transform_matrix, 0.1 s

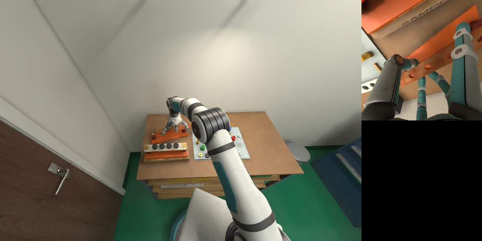R 539 485 961, 0 0 -100, 80 61 0, 32, tips 0 -25 146, 100 -33 140, 14 19 145, -13 19 145, -90 -29 145. Base. Camera 15 221 1738, 60 25 -76, 39 -92 0
matrix: -0.605 0.796 -0.003 0.539 0.796 0.605 -0.001 0.485 0.001 -0.003 -1.000 0.961; gripper: 0.032; thumb: 0.000 -0.025 0.146; index: 0.100 -0.033 0.140; middle: 0.014 0.019 0.145; ring: -0.013 0.019 0.145; little: -0.090 -0.029 0.145
base: 0.000 0.000 0.000

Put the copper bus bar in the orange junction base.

matrix: -0.618 0.786 -0.002 0.526 0.786 0.618 -0.003 0.520 -0.001 -0.004 -1.000 0.963; gripper: 0.018; thumb: 0.000 -0.007 0.136; index: 0.101 -0.033 0.140; middle: 0.012 0.005 0.139; ring: -0.011 0.005 0.139
